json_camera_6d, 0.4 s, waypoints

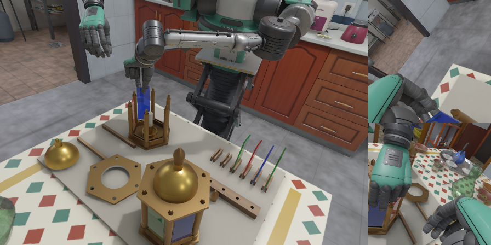R -252 -235 725, 15 84 52, 4 52 -85, 30, tips 15 24 124, 21 69 126, 4 69 125, -12 70 122, -28 72 109. L -133 -113 715, -14 78 61, 45 60 -66, 0, tips 14 -39 124, 24 -53 125, 5 -53 126, -10 -43 56, -22 -42 50. Base. Camera 515, 10 -80 -60
{"right": {"position": [-0.252, -0.235, 0.725], "rotation": [0.987, -0.150, -0.050, 0.036, 0.518, -0.855], "gripper": 0.030, "thumb": [0.015, 0.024, 0.124], "index": [0.021, 0.069, 0.126], "middle": [0.004, 0.069, 0.125], "ring": [-0.012, 0.070, 0.122], "little": [-0.028, 0.072, 0.109]}, "left": {"position": [-0.133, -0.113, 0.715], "rotation": [0.884, -0.178, 0.433, 0.446, 0.600, -0.664], "gripper": 0.000, "thumb": [0.014, -0.039, 0.124], "index": [0.024, -0.053, 0.125], "middle": [0.005, -0.053, 0.126], "ring": [-0.010, -0.043, 0.056], "little": [-0.022, -0.042, 0.050]}, "base": [0.000, 0.000, 0.000]}

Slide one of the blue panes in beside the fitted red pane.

{"right": {"position": [-0.252, -0.236, 0.724], "rotation": [0.987, -0.150, -0.050, 0.036, 0.518, -0.855], "gripper": 0.030, "thumb": [0.015, 0.025, 0.124], "index": [0.021, 0.070, 0.126], "middle": [0.004, 0.069, 0.125], "ring": [-0.012, 0.071, 0.122], "little": [-0.028, 0.072, 0.109]}, "left": {"position": [-0.132, -0.109, 0.715], "rotation": [0.885, -0.175, 0.431, 0.442, 0.606, -0.661], "gripper": 0.000, "thumb": [0.015, -0.055, 0.118], "index": [0.022, -0.046, 0.121], "middle": [0.005, -0.045, 0.121], "ring": [-0.010, -0.042, 0.056], "little": [-0.022, -0.042, 0.050]}, "base": [0.000, 0.000, 0.000]}
